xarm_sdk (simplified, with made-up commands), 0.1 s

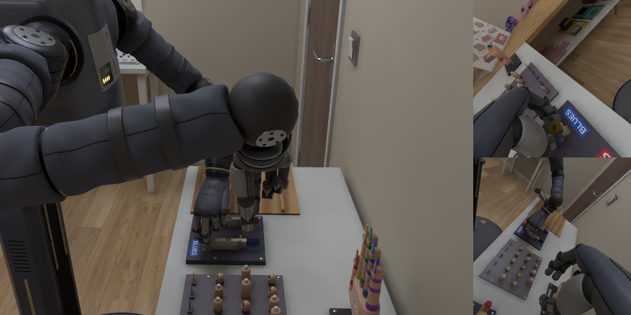R 433 -400 333, 0 0 -100, 0 100 0, 30, tips 15 25 124, 24 69 126, 6 70 126, -10 40 66, -22 39 59. L 328 -55 46, 1 1 -100, 17 99 1, 16, tips 15 -31 124, 24 -62 126, 6 -62 125, -10 -41 57, -21 -41 52. Camera 450 -951 699, -5 89 -45, 100 6 0
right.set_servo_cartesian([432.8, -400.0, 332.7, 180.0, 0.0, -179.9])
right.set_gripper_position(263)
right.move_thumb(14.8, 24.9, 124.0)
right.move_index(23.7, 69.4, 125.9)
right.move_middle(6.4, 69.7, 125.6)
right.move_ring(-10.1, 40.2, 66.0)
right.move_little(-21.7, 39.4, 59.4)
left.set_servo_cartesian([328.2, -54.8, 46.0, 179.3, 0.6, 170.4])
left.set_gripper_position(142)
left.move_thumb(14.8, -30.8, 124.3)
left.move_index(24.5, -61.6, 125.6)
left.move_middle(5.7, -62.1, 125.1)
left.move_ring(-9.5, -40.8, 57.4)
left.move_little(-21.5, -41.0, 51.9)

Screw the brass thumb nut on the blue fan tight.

right.set_servo_cartesian([432.4, -400.6, 332.6, 179.9, 0.0, -179.9])
right.move_thumb(14.9, 25.4, 124.0)
right.move_index(23.7, 69.0, 125.4)
right.move_middle(6.4, 69.2, 125.1)
right.move_ring(-9.6, 40.2, 66.2)
right.move_little(-21.5, 39.4, 59.3)
left.set_servo_cartesian([328.6, -55.3, 46.0, 179.5, 0.1, 143.8])
left.set_gripper_position(13)
left.move_thumb(16.0, -45.3, 120.1)
left.move_index(22.5, -53.5, 123.2)
left.move_middle(5.8, -56.2, 123.0)
left.move_ring(-10.0, -41.3, 57.0)
left.move_little(-21.1, -41.0, 51.7)
